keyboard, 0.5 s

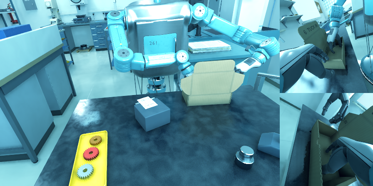R 274 460 768, 0 100 1, 82 0 -57, 37, tips 14 10 124, 15 81 125, 7 44 73. L 439 394 772, -30 94 17, 82 17 54, 40, tips 15 -19 125, 21 -74 126, 4 -74 125. Base. Camera 477, -4 48 88, 100 8 0

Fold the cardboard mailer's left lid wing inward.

R> x1 L> d10 r5 w1 i8 q16 j8 x16 thumb 1 -13 -2 index 0 10 -1 middle 0 4 -2
